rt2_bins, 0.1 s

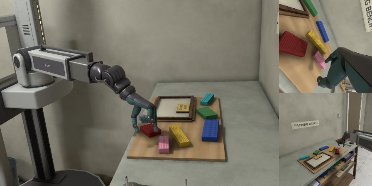R 700 -292 84, 10 -40 -91, 97 23 1, 29, tips 15 14 122, 15 80 123, 6 36 87, -9 31 78, -19 32 70. Base. Camera 1023 -1272 575, -31 89 -32, 95 30 -8

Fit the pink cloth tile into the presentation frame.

0 131 128 125 128 128 128 175 128 128 128 128 128 128 128 128 128 128 128 128 128 128 128 128 128 128
